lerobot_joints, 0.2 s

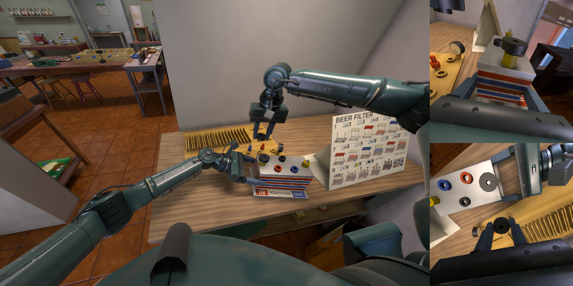R joints 99 53 -97 98 -85 90 -118, 478 -273 168, 0 0 -100, 31 95 0, 34. L joints 53 -3 -76 62 -58 45 -80, 397 -251 60, -27 -92 -29, -96 28 0, 88. Torso joints 418. Base. Camera 111 -18 503, 73 -16 -67, -21 -98 0
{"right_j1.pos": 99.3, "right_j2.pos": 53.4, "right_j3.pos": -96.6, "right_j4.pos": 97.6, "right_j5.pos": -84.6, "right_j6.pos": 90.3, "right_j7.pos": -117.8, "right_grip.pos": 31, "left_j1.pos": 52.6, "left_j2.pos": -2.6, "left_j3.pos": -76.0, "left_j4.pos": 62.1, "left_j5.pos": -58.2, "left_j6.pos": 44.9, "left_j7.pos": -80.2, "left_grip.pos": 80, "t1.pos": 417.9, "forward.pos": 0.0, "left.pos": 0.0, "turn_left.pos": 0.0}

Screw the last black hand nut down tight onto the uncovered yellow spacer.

{"right_j1.pos": 101.1, "right_j2.pos": 62.9, "right_j3.pos": -95.3, "right_j4.pos": 104.9, "right_j5.pos": -83.8, "right_j6.pos": 93.5, "right_j7.pos": -129.2, "right_grip.pos": 23, "left_j1.pos": 52.6, "left_j2.pos": -2.6, "left_j3.pos": -76.0, "left_j4.pos": 62.1, "left_j5.pos": -58.2, "left_j6.pos": 44.9, "left_j7.pos": -80.3, "left_grip.pos": 73, "t1.pos": 417.9, "forward.pos": 0.0, "left.pos": -0.1, "turn_left.pos": 0.0}
